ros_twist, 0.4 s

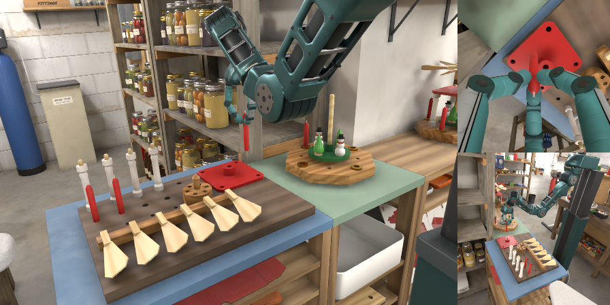R 558 -4 980, -1 1 -100, -47 88 2, 8, tips 0 -12 151, 11 6 151, -10 6 152. Base. Camera -216 317 1213, 88 -30 -36, -35 -94 -6

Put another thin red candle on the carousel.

twist: {linear: {x: 0.037, y: -0.232, z: 0.032}, angular: {x: 0.01, y: 0.01, z: -0.18}}
gripper: {position: 0.004}
thumb: {thumb_x: 0.000, thumb_y: 0.000, thumb_z: 0.000}
index: {index_x: 0.000, index_y: 0.000, index_z: 0.000}
middle: {middle_x: 0.000, middle_y: 0.000, middle_z: 0.000}
cmd_vel: {linear: {x: 0.000, y: 0.000}, angular: {z: 0.000}}
